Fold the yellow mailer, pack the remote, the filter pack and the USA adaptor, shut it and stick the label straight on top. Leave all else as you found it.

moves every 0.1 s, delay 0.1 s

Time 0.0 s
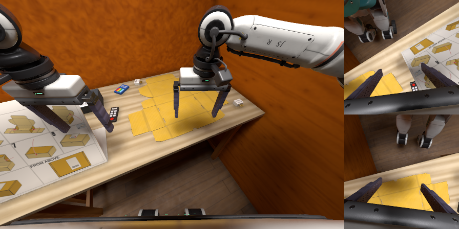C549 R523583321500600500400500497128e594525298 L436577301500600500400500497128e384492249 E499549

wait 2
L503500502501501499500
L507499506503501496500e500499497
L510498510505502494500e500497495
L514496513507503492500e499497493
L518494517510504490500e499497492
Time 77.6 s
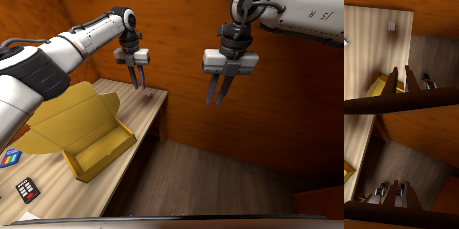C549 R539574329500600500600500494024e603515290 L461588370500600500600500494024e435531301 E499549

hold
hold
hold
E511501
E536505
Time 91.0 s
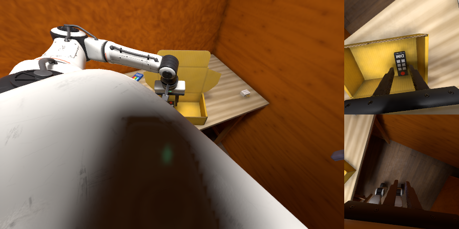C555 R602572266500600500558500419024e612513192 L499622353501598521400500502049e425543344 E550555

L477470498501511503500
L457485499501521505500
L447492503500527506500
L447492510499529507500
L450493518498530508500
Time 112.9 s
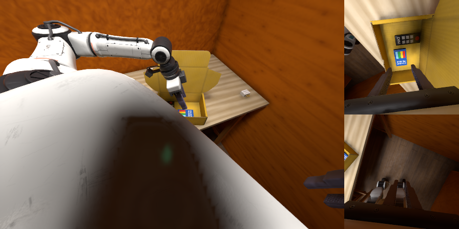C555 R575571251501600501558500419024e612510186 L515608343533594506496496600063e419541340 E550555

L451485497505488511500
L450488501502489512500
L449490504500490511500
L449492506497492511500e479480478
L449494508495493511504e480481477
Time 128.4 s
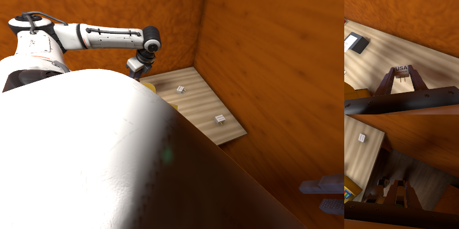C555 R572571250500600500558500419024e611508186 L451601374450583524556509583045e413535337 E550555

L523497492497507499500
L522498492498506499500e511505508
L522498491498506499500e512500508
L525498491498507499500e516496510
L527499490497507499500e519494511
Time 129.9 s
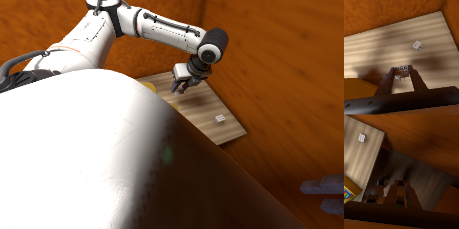C555 R572571250500600500558500419024e611508186 L511595350474588540594513532045e457528352 E550555

L545491470500521496500e536481493
L543490469501521496500e535490492
L543489468502522495500e533492491
L542488467502523495500e530490490
L541487465502523495500
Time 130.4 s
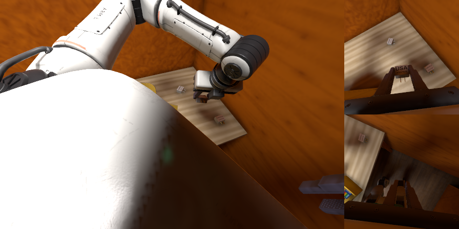C555 R572571250500600500558500419024e611508186 L535590333498588548600506493045e477518348 E550555

L537488468503521495500
L530490473503518495500
L520492481502513496500
L509496491500506498500
hold
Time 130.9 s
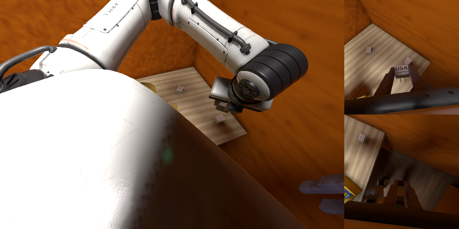C555 R572571250500600500558500419024e611508186 L551584319521585549592500462045e489514343 E550555

hold
hold
B498500502
B489500508
B477500518
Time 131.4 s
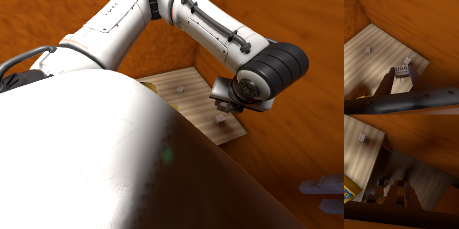C555 R572571250500600500558500419024e611508186 L551584319520585549592500462045e490514343 E550555

B464499528
B454498537
B445498543
R499500500 L499499500 B440498547
B437497549
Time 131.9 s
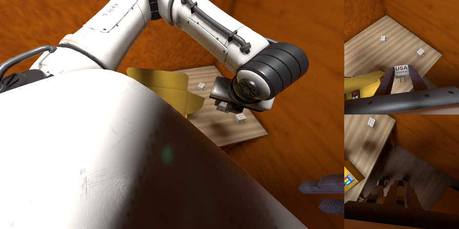C555 R572571250500600500558500419024e613508186 L551584319520585549592500462045e494514345 E550555

B437497550
B440497548
R501500500 B446498543
B454498537
L501501500500500501500 B465499529
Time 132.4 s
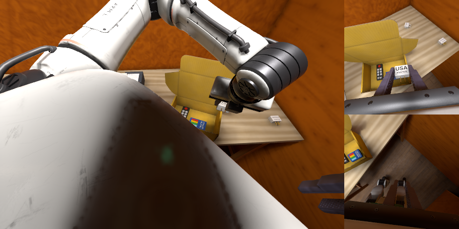C555 R572571250500600500558500419024e613508186 L551584320521585549592499462045e493514345 E550555

B476499519
L502501501 B489500509
R502501500
L502501501
hold
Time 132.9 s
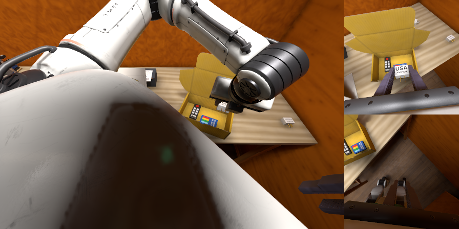C555 R572571250500600500558500419024e611508186 L551584320520585549592500462045e489514343 E550555

hold
hold
E488501
E462503
E432506
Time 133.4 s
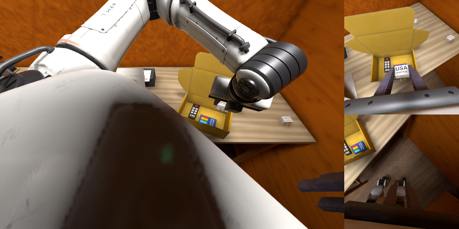C556 R572571252500600500560500420024e612508189 L549584321519585549593500464045e487514343 E548555

E412508
E413507
E437505
hold
hold
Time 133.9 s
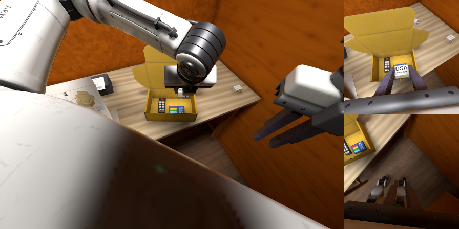C557 R559571278500600500586500450024e621508235 L511584332498585553600500503045e445514329 E526557

hold
hold
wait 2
R504498500500500500515 L499509511
R508496500 L499518524
R509496501 L498526535
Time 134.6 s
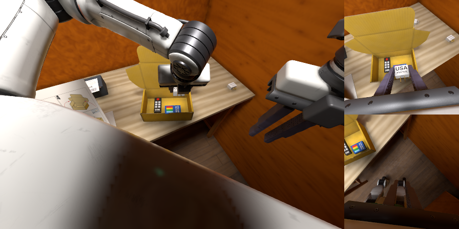C558 R558570279500600500588500452024e621508238 L508585334497585553600500506045e442515327 E524557

R508497501 L498531541
R505498500 L498534544501501500500
L498533543
L498526535501501499500
L498519525
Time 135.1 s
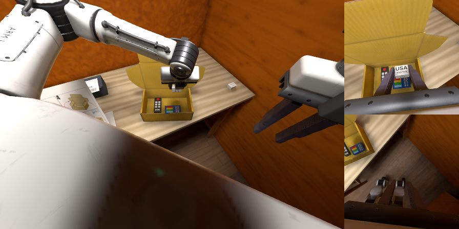C558 R562569279500600500588500452039e622508235 L507602356496585553600501505045e437525329 E524557

L500509513
L500503504500501500500
hold
hold
L501513500
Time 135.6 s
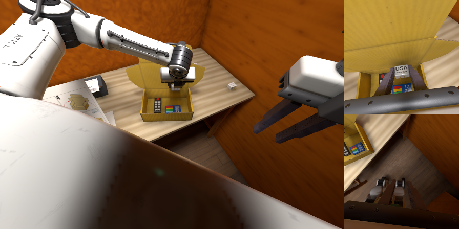C558 R562569279500600500588500452039e622508235 L506607362498585553600500504045e436528329 E524557

L501527500e506512501
L500539499e508517502
L500541500e508520501
L500536500
L500529499
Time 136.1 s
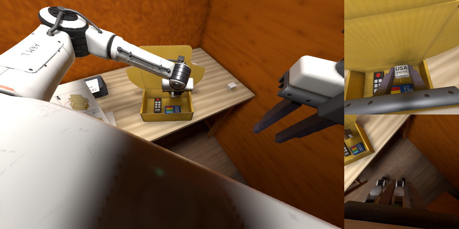C558 R562569279500600500588500452039e622508235 L506622363497585553600500504045e439535329 E524557

L501518500
L500511500500500500510
L500505500500500500508
hold
hold
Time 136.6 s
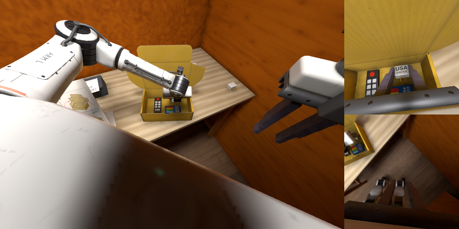C558 R562569279500600500588500452039e622508235 L506631363498585553600500504045e441540329 E524557

hold
hold
hold
hold
hold
hold
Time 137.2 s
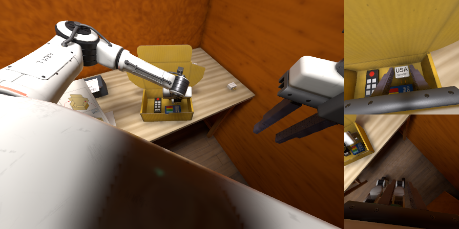C558 R562569279500600500588500452039e622508235 L506631362498585553600500504053e441540329 E524557

R501502501504495502500 L499492499
R501505502509489503500 L500482497
R502507502513485505500 L501473495
R502508502515482506500 L501466494
R502508503516481507500 L500462494
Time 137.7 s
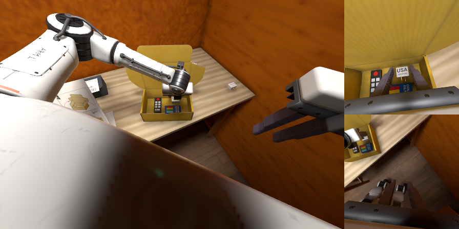C558 R562571280493599514594511469039e626512229 L506622361498585553600500504053e439537329 E524557

R501508503517480507500 L500462493501501499500e492478499
R501508503517480506500 L501471486508505494500
R501508503517481506500 L503479479514510488500
R501509503516481507500 L505482477517515487500
R502508503516480507500 L507478479517517488500
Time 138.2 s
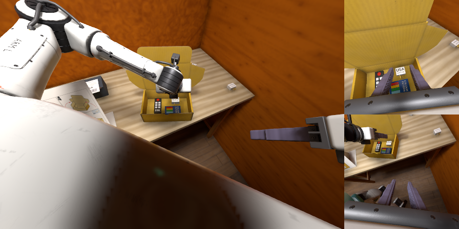C558 R563577282471588537596527511039e633526205 L507607354514576564599488492053e431530328 E524557

R502508503516480506500 L508476482517519490500
R502508503517480506500 L508475485517520492500
R501509503517480506500 L509474488516521494500
R502509503517480506500 L510472490516522496500
R502508503517480506500 L510471493516522497500e462503481
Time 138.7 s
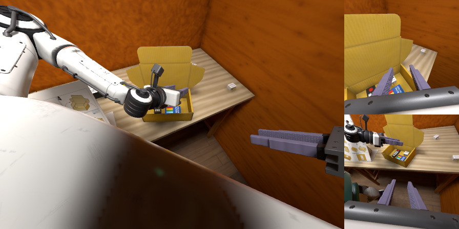C558 R564581283445570546580528553039e631534184 L512593345550549572586482452053e416532324 E524557

R502508503517480506500 L509471494515522498500e457505476
R502508504517480506500 L509470495515523498500e456504472
R502508504517480506500 L508468496514524499500e459500469
R501509503517480506500 L505469498512525500500
R501508503517481506500 L503468499510525500500
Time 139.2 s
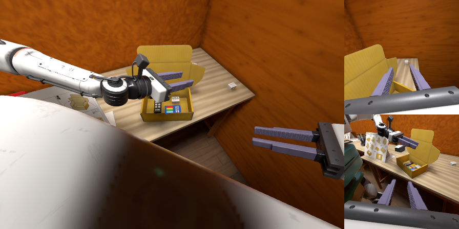C558 R565585285421548539551515585039e631537185 L516576342579530554557499418053e394532310 E524557

R501506503514484505500 L500468499507525500500
R501504502511488504500 L499467499504525500500
R500503501507493502500 L497463500502526500500e499473494
R500501500503497501500e501499506 L494461502501527502500e505475501
L489464504499527505500e511483509
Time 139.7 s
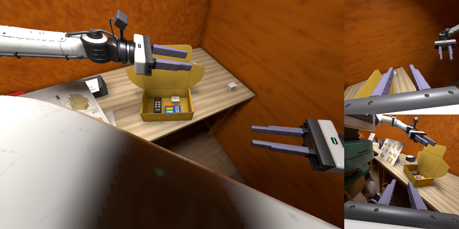C558 R565588286410534529530500595039e633542196 L515557343595526515513509401053e385523300 E524557

L487464505496526505500e518488517
L487468505495523505500e523490521
L489474504495519505500e524489519
L493483502496512503500
L497493500
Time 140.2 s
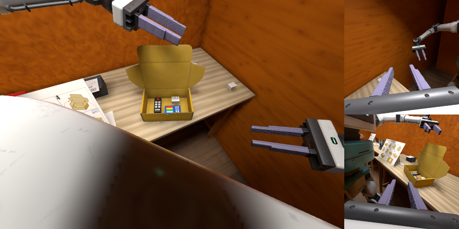C558 R565587286410534528530500595039e633541196 L509540345590534474472501404053e395516308 E524557

hold
hold
hold
hold
B502500502
B511500512
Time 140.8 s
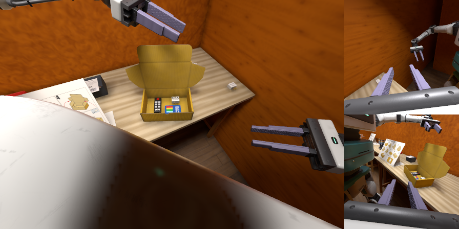C558 R565587286410534528530500595039e633541196 L508540345590534472470500405053e397515309 E524557

L500500501 B525501528
R500501503 L500501503 B539501545
L499502504 B549502558
R499501502 B555503565
B556504565
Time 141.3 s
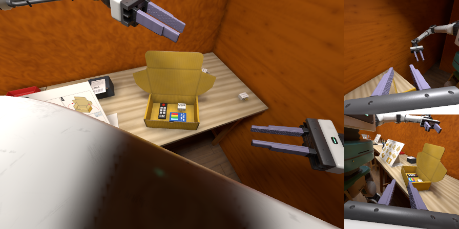C558 R565587286410534528530500595039e633541196 L508540345590534472470500404053e396515309 E524557

B552503561
B544502552
B532501538
R500499498 B517501520
hold
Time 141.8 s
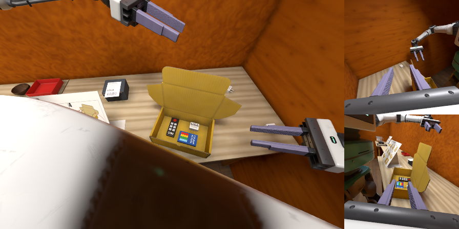C558 R565588286410534528530500596039e633541196 L508540345590534472470500405053e396515309 E524557

R501499497 L501498497
L501499498
hold
hold
hold
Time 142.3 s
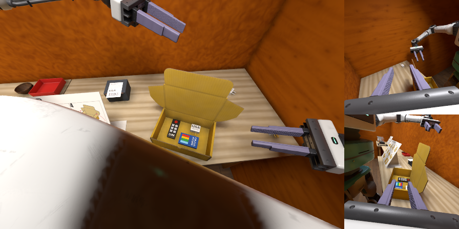C558 R566587286410534528530500595039e633541196 L508540345590534472470500405053e396515309 E524557

hold
hold
R502502512500500501500 L501511498
R506504524 L503524495
R511508534500500501500 L505535494
R513511539501501501500 L505539493
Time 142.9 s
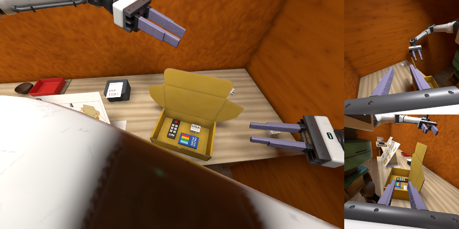C558 R567588291410533528530500595039e633542201 L509544344590534472470500405053e396517310 E524557

R505513540 L504535493
R494512537500501499500 L503525495
R486508526499500498500 L501513497
R483504514499500498500e497499517 L500504499
R488501505
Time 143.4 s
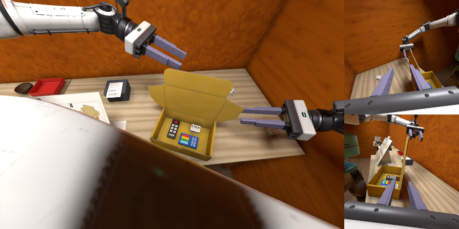C558 R566594310410533528530500596039e631548220 L511560341590534472470500405053e396522310 E524557

R496499501500500499500
hold
R500500500
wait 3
R500500499
hold
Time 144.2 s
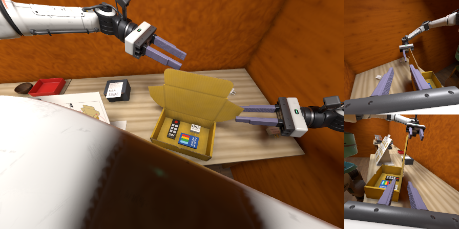C558 R563594311410534528529500596039e630547222 L511560341590534472470500405053e396522311 E524557

hold
hold
R489504504 L500500499
R476509508
R465513511 L499501499
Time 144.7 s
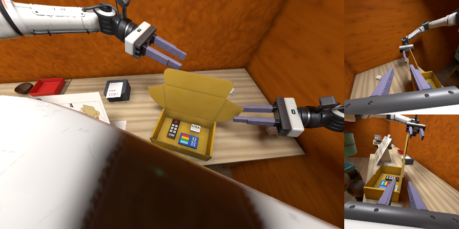C558 R560595312410534528529500596039e630548222 L511560341590534472470500405053e396522311 E524557

R461515512 L499501498
R466513510
R476510508e494504514 L500500498
R488505504
hold
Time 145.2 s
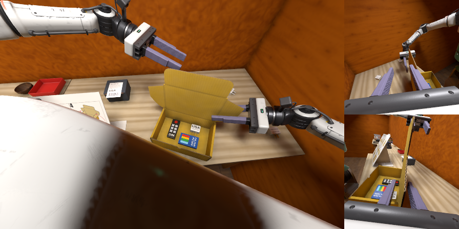C558 R543602317410534527529500596039e626553231 L511560340590534472470500405053e395522310 E524557

R500500500
R500500501500500500461
hold
hold
hold
hold
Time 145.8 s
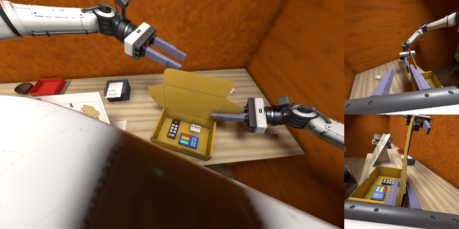C558 R543602318410534528529500596010e626553232 L511560340590534472470500405053e395522310 E524557

hold
L499500498
L496500489
L493501479
L492505474
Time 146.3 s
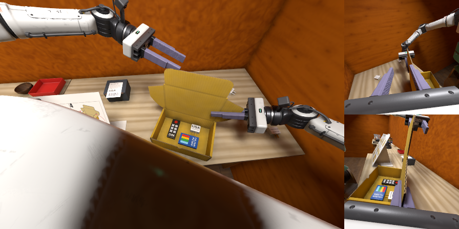C558 R543602317410534527529500596003e626553232 L510560337590534472470500404053e394523309 E524557

R501500500 L492511475
L494520482
L496526489
L498530494
L499533496
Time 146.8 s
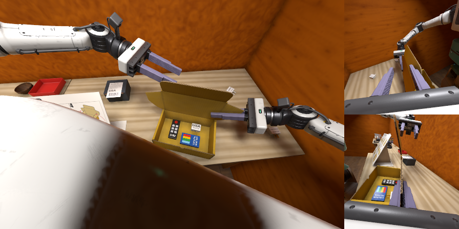C558 R543602317410534527528498596007e626553232 L507568328590533473471500404052e387527303 E524557

L499535497
L499534497501501501480
L499525498
L500515498
L500508498
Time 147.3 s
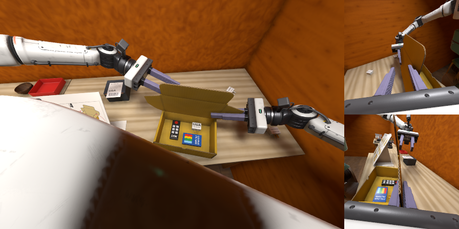C558 R543602317410534526528499596008e626553232 L507581328590533472471500404034e389531305 E524557

hold
L500504498500501501486
hold
L500502499
hold
hold
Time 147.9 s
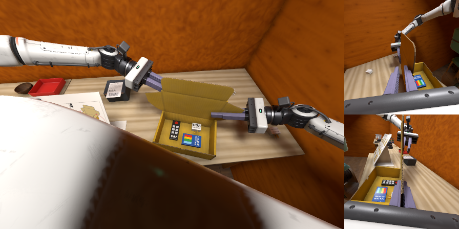C558 R543602317410534526527499596006e626553232 L507582328590534472470500404016e389531306 E524557

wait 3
L500501499500500501538
L500500499
L499497499
L495486500
L488473502
L479467507
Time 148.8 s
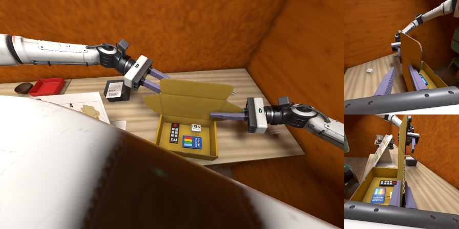C558 R542601317409533525526499597008e626553233 L506580328590535473471500404053e388531305 E524557

L473469515
L471482526
L473498535
L477514536
L480525533e516499518
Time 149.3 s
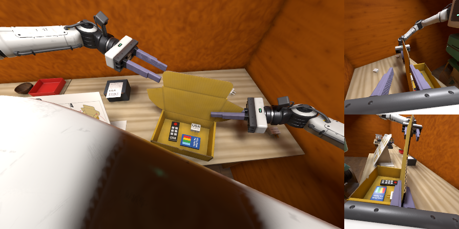C558 R543602317410534527528500596003e626553233 L492569339590535472471500404054e385530301 E524557

L485536523
L489543513
R500500500500501500500 L493542504
L496534499
L498520498
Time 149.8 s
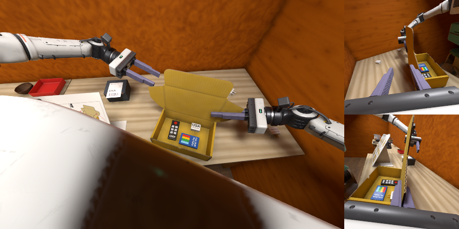C558 R543602317410534528529500596003e626553232 L485588349590534472470499405054e392533308 E524557

hold
hold
hold
L500494501492497501472
L501488501482494502500
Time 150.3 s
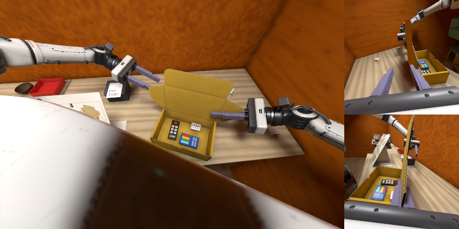C558 R543602317410534528530500595003e626553232 L484593349590534472470500405054e392535309 E524557

L501482501473491504500
R500500500500500500510 L501478500466490505500
L501477499462489505500
L501479499459489506500e496502498
L502481499458490506500
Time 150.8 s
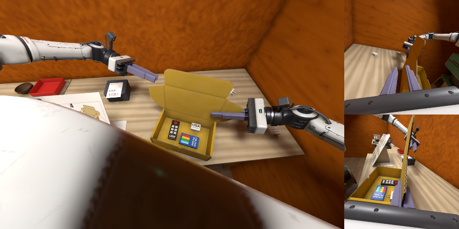C558 R543602317410534528530500596008e626553232 L485583349592525471487449415026e392533308 E524557

L502482498458492506500
L503484497458493506500
R499500500 L503487497457494506500
R497501501 L502488496457495506500
R494502502 L503490495457496506500
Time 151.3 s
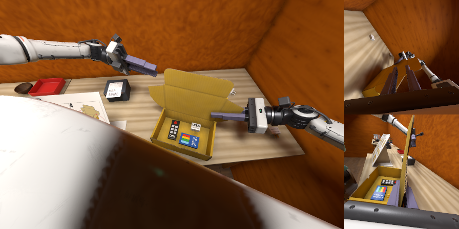C558 R543602317410534528530500595013e626553232 L486574348595512470505403477026e391533308 E524557

R493503502 L503491494457497507500
R494503502500500500487 L502492492457498507500e496504497
L502492491457499506500
L502494489457501506500
L501495488457502506500
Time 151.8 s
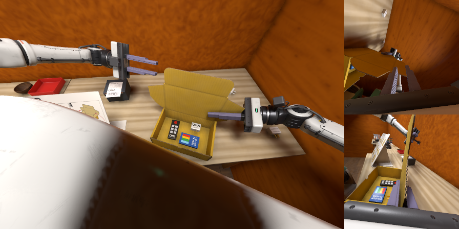C558 R540602318410534528530500596003e625553233 L487568344596499471516418555026e390534306 E524557

L501496487458503506500
L500498486461504506500
Re499500500 L500499486465504505500e495507494
L500499488471504504500e495508494
R499500500 L501500490478504503500
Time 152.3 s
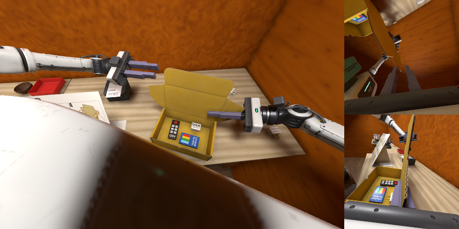C558 R540603318410534528530500596003e625554233 L488567337595486471526479594026e388536304 E524557

L510498491488502502500
L520496492496501501488
L527494492
L529495491
L524496492
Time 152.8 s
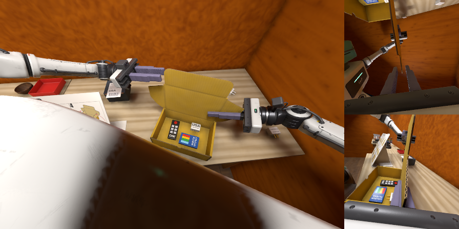C558 R540603318410534528530500596003e625554233 L495566332594482471530501596026e389538305 E524557

L517497495
L509498497500499500486
hold
hold
hold
